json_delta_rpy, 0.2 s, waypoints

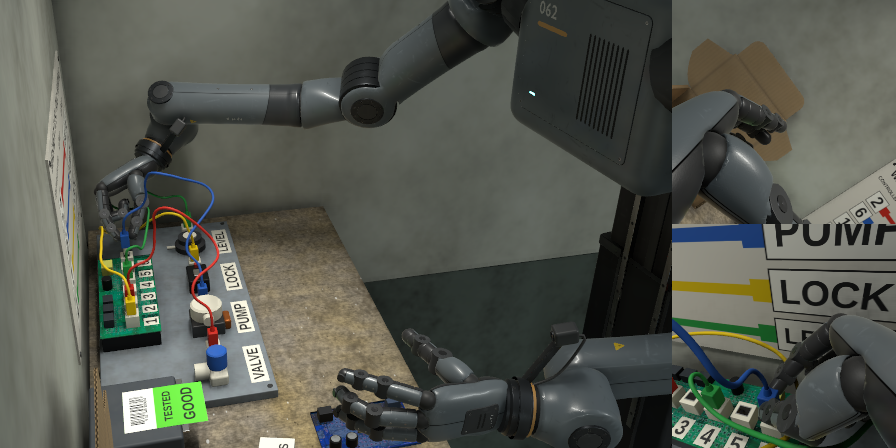R 620 -460 98, 11 65 -75, 99 -13 4, 0, tips 23 34 124, 25 58 124, 6 44 67, -13 40 60. L 446 137 218, 47 -88 8, -88 -47 -4, 96, tips 17 13 122, 29 -106 123, 6 -107 125, -18 -107 121. Base. Camera 788 773 788, -36 -80 -49, -92 40 2

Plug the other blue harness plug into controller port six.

{"right": {"position": {"x": -0.1, "y": -0.1, "z": -5.3}, "rotation": {"roll": 0.0, "pitch": 0.1, "yaw": 0.0}, "thumb": {"thumb_x": 5.4, "thumb_y": 28.2, "thumb_z": -12.8}, "index": {"index_x": -1.9, "index_y": -26.3, "index_z": -13.8}, "middle": {"middle_x": 0.0, "middle_y": 0.0, "middle_z": 0.3}, "ring": {"ring_x": 0.1, "ring_y": 0.0, "ring_z": 0.8}}, "left": {"position": {"x": -0.3, "y": 0.2, "z": 0.1}}}
